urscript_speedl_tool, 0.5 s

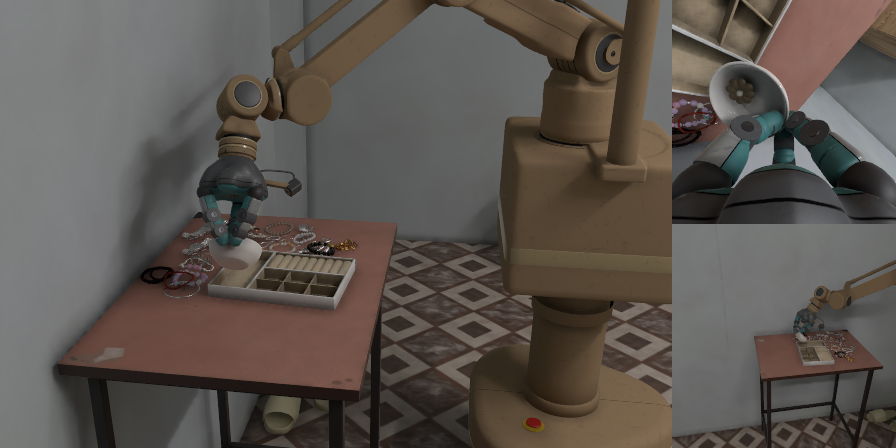R -165 436 1048, -6 82 -57, -9 -57 -82, 0, tips 0 -12 118, 8 5 119, -9 5 119. Camera 1290, 0 37 93, 100 1 0

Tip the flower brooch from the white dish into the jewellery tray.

speedl(in_tool([-0.012, -0.011, -0.015, -0.15, -0.13, 0.17]), a=5)
rq_move(255)
set_thumb([0.000, 0.000, 0.000])
set_index([0.000, 0.000, 0.000])
set_middle([-0.002, 0.000, 0.002])
